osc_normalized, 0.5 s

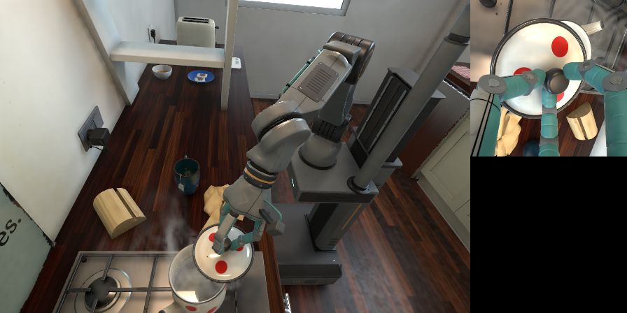R 473 519 1134, 31 36 -88, 95 -23 23, 18, tips 0 -11 144, 22 13 146, -12 8 145. Camera 508 759 1604, -9 -72 -69, -100 4 9

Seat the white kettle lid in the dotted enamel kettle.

[0.202, 0.081, -0.072, 0.000, 0.000, 0.000, 0.75, 0.000, -0.006, 0.012, 0.000, 0.000, 0.000, 0.007, 0.007, 0.000]
